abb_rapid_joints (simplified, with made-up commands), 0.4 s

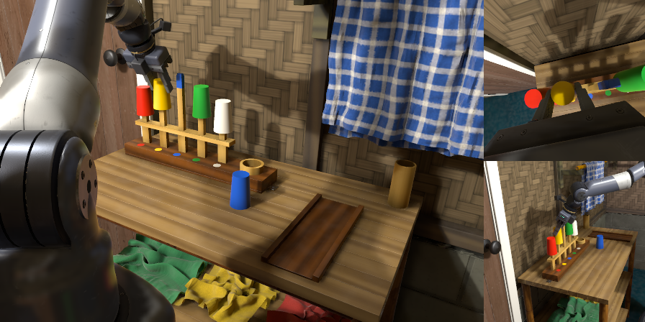R joints -36 60 39 -18 56 38, 682 378 210, 50 4 -86, 7 -100 -1, 41. Torso joints 503. Base. Camera -135 -358 466, 79 46 -40, 51 -86 2
MoveAbsJ [-35.8,60.1,38.7,-18.2,56.0,38.5], v10, fine, tool0;
g_MoveTo 41.4;
Set_torso [503.3];
Set_base [0.0,0.0,0.0];

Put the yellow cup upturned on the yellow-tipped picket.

MoveAbsJ [-35.8,60.4,38.4,-18.1,56.1,38.4], v10, fine, tool0;
g_MoveTo 59.4;
